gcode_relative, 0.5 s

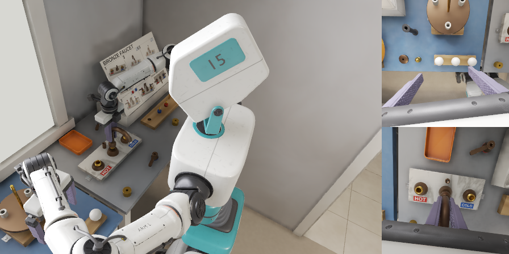R 492 -114 127, 0 0 -100, -16 -99 0, 21. L 404 338 231, 0 0 -100, 0 -100 0, 128. Base. Camera -3 649 1087, 14 -71 -69, -94 -32 14

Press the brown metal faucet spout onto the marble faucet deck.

T1 G91 G1 X0.4 Y-0.3 Z-13.4 A0.0 B0.0 C0.0 S0.0
